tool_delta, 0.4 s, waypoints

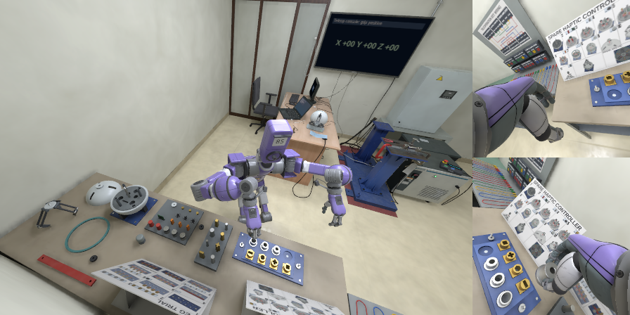R 121 757 402, 0 100 0, 19 0 -98, 28, tips 16 26 124, 24 69 125, 6 69 125, -10 44 55. L 511 757 479, 0 100 0, -20 0 98, 53, tips 15 -13 124, 24 -81 125, 7 -81 125, -10 -41 66. Base. Camera 1000, 3 63 78, 100 -6 0

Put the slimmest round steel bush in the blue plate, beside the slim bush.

R616535573500499488485t502519494i498490497m500490496r500500500 L499500500500500500501t500499500i500500500m500500500r500500500 B500500500
